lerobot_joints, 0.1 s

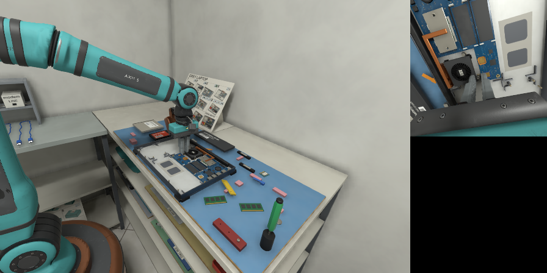R joints -3 -4 116 0 68 -97, 594 25 44, 0 0 -100, -99 -17 0, 13. Camera 328 -593 431, 46 78 -43, 87 -49 5
{"j1.pos": -2.7, "j2.pos": -3.6, "j3.pos": 115.9, "j4.pos": -0.2, "j5.pos": 67.6, "j6.pos": -96.8, "grip.pos": 12}

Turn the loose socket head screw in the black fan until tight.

{"j1.pos": -2.7, "j2.pos": -3.5, "j3.pos": 115.8, "j4.pos": -0.2, "j5.pos": 67.6, "j6.pos": -95.6, "grip.pos": 0}
